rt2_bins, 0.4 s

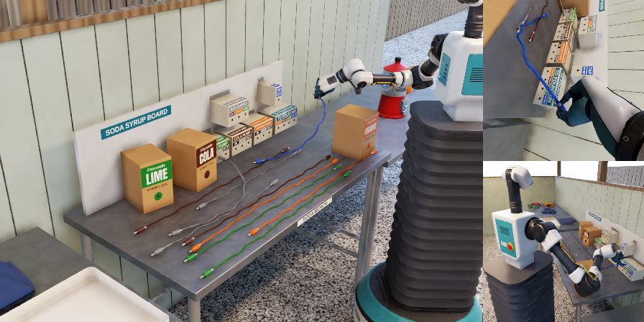R 465 -480 202, 33 -58 -74, 87 49 1, 3, tips 14 35 124, 15 60 126, 6 45 63, -11 43 55, -22 42 51. Base. Camera 800 1959 1053, 1 -90 -44, -100 -2 1

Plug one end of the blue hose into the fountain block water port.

0 128 128 128 128 128 128 255 128 128 128 128 128 128 128 128 128 128 128 128 128 128 128 118 109 133
